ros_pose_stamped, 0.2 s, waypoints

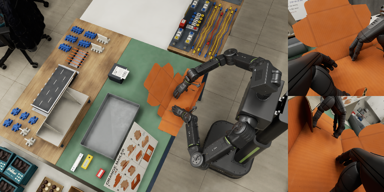R 517 -36 13, 2 3 -100, 47 88 3, 81, tips 13 -10 102, 18 88 105, 3 90 105, -11 90 102, -23 87 86. L 480 84 33, 7 -47 -88, -100 1 -9, 65, tips 14 -1 105, 17 -79 106, 3 -79 106, -11 -79 102, -23 -77 91. Base. Camera 266 788 1853, 25 -34 -91, -90 -44 -8
right_pose: {position: {x: 0.5172, y: -0.0358, z: 0.0129}, orientation: {x: 0.242, y: 0.970, z: 0.015, w: 0.007}}
right_gripper: {position: 0.0806}
right_thumb: {thumb_x: 0.0130, thumb_y: -0.0103, thumb_z: 0.1024}
right_index: {index_x: 0.0180, index_y: 0.0875, index_z: 0.1048}
right_middle: {middle_x: 0.0034, middle_y: 0.0899, middle_z: 0.1053}
right_ring: {ring_x: -0.0106, ring_y: 0.0904, ring_z: 0.1021}
right_little: {little_x: -0.0235, little_y: 0.0868, little_z: 0.0863}
left_pose: {position: {x: 0.4797, y: 0.0839, z: 0.0328}, orientation: {x: 0.674, y: -0.697, z: 0.200, w: 0.140}}
left_gripper: {position: 0.0649}
left_thumb: {thumb_x: 0.0137, thumb_y: -0.0012, thumb_z: 0.1048}
left_index: {index_x: 0.0175, index_y: -0.0785, index_z: 0.1057}
left_middle: {middle_x: 0.0033, middle_y: -0.0790, middle_z: 0.1056}
left_ring: {ring_x: -0.0105, ring_y: -0.0788, ring_z: 0.1023}
left_little: {little_x: -0.0227, little_y: -0.0771, little_z: 0.0909}
base: {forward: 0.0000, left: 0.0000, turn_left: 0.000}

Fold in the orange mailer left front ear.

right_pose: {position: {x: 0.5148, y: -0.0362, z: 0.0047}, orientation: {x: 0.240, y: 0.971, z: 0.008, w: -0.001}}
right_gripper: {position: 0.0718}
right_thumb: {thumb_x: 0.0130, thumb_y: -0.0053, thumb_z: 0.1032}
right_index: {index_x: 0.0181, index_y: 0.0890, index_z: 0.1042}
right_middle: {middle_x: 0.0054, middle_y: 0.0865, middle_z: 0.1063}
right_little: {little_x: -0.0237, little_y: 0.0878, little_z: 0.0858}
left_pose: {position: {x: 0.4931, y: 0.1462, z: 0.0325}, orientation: {x: 0.673, y: -0.695, z: 0.168, w: 0.187}}
left_gripper: {position: 0.0662}
left_thumb: {thumb_x: 0.0133, thumb_y: -0.0008, thumb_z: 0.1043}
left_index: {index_x: 0.0174, index_y: -0.0787, index_z: 0.1057}
left_middle: {middle_x: 0.0034, middle_y: -0.0791, middle_z: 0.1056}
left_little: {little_x: -0.0234, little_y: -0.0799, little_z: 0.0894}
base: {forward: 0.0002, left: -0.0003, turn_left: 0.000}
